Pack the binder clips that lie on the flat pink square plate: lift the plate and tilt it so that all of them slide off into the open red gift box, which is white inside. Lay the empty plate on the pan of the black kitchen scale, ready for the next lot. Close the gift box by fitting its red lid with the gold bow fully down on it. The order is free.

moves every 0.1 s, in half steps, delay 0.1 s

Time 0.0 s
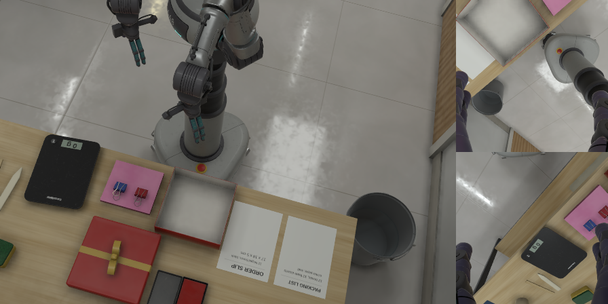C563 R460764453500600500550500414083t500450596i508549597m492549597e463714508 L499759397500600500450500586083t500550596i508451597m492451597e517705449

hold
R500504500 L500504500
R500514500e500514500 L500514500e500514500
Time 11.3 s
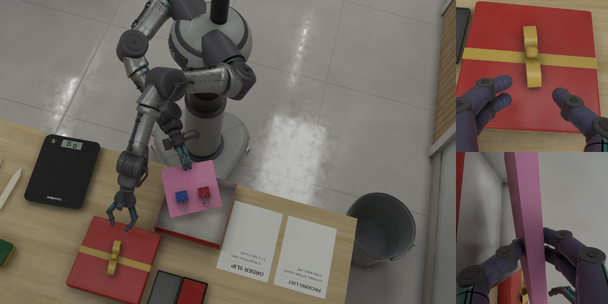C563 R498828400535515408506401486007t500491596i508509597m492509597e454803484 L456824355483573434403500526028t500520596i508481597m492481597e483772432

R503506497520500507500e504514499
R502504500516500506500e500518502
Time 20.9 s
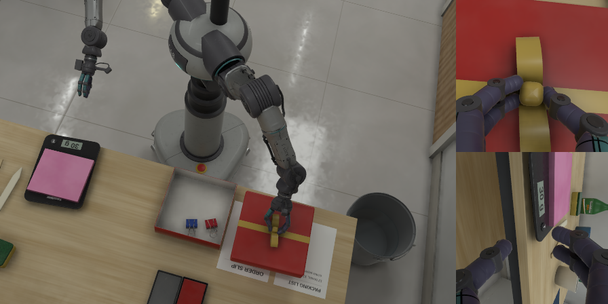C563 R418833461486547413493412454029t500480596i508519597m492520596e427790549 L561826356486574434402500521012t500511596i508488597m492488597e540757414

L549500488e505530476
L530500495e505520486
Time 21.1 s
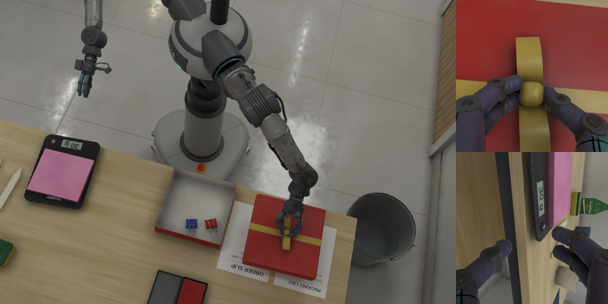C563 R418833461486547413493412454029t500480596i508519597m492520596e427790549 L569826354486574434402500521012t500511596i508488597m492488597e540761411

L514498499
L504498499500498500500
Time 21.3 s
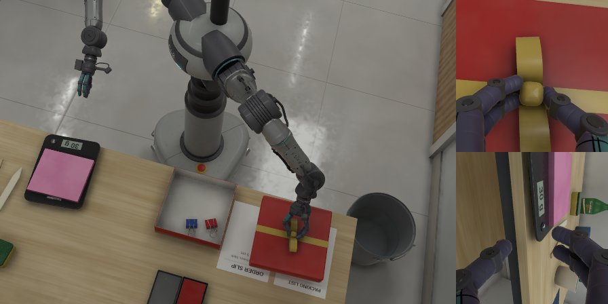C563 R418833461486547413493412454029t500480596i508519597m492520596e427790549 L572826353486574434402500521012t500511596i508488597m492488597e541763409

hold
hold
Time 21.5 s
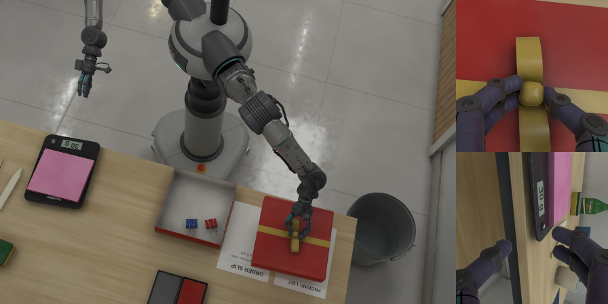C563 R418833461486547413493412454029t500480596i508519597m492520596e427790549 L573826353486574434402500520012t500511596i508488597m492488597e541764409

L489496505e485498497
L474494510e467494498
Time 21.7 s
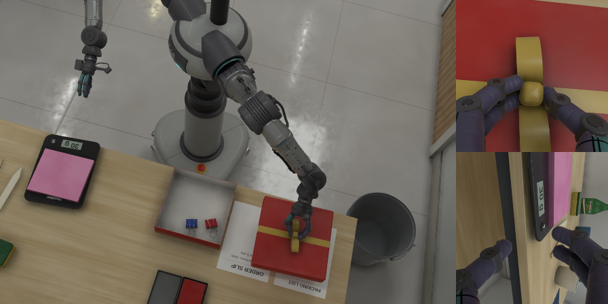C563 R418833461486547413493412454029t500480596i508519597m492520596e427790549 L573826353487574434402500520012t500511596i508488597m492488597e541764409

L451492518e455482509
L430488525
